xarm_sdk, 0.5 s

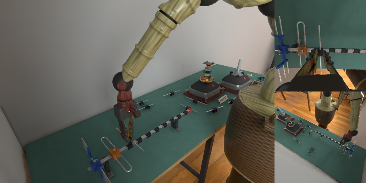R 400 531 893, 0 0 -100, 14 -99 0, 19. Base. Camera -126 794 1432, 75 -47 -47, -55 -83 -5
arm.set_servo_cartesian([400.3, 531.3, 893.0, -179.9, -0.1, 7.8])
arm.set_gripper_position(121)
base.move(0.0, 0.0, 0.0)

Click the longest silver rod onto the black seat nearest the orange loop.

arm.set_servo_cartesian([395.8, 533.7, 888.3, -179.4, 0.0, 4.2])
arm.set_gripper_position(63)
